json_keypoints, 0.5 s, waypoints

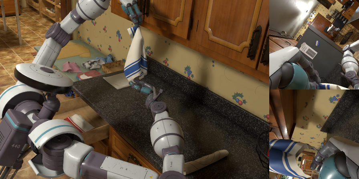R 629 -12 1192, -37 90 24, 87 43 -26, 24, tips 21 36 153, 30 80 155, 6 81 154. L 668 43 1500, 24 -48 -85, 28 87 -41, 0, tips 22 -52 152, 33 -67 155, 7 -53 151. Base. Camera -306 -1171 1957, 55 68 -47, 79 -60 6
{"right": {"points": [673.8, -119.6, 1163.5, 610.1, -21.2, 1197.4, 648.5, -2.4, 1186.0], "thumb": [21.3, 35.8, 153.2], "index": [29.9, 80.1, 154.7], "middle": [5.8, 80.7, 154.5]}, "left": {"points": [639.6, 100.2, 1602.1, 670.6, 51.7, 1496.4, 664.9, 34.4, 1504.5], "thumb": [21.9, -51.9, 152.2], "index": [32.7, -66.9, 154.8], "middle": [7.0, -53.2, 150.5]}, "base": [0.0, 0.0, 0.000]}

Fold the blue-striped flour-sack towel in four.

{"right": {"points": [666.2, -100.7, 1186.2, 602.5, -2.3, 1220.0, 641.3, 16.6, 1208.6], "thumb": [21.1, 35.8, 153.2], "index": [29.9, 80.0, 154.7], "middle": [5.8, 80.6, 154.5]}, "left": {"points": [639.7, 100.4, 1602.3, 670.7, 51.9, 1496.6, 665.1, 34.6, 1504.8], "thumb": [25.3, -80.7, 138.3], "index": [28.7, -45.2, 144.5], "middle": [7.1, -50.4, 148.9]}}
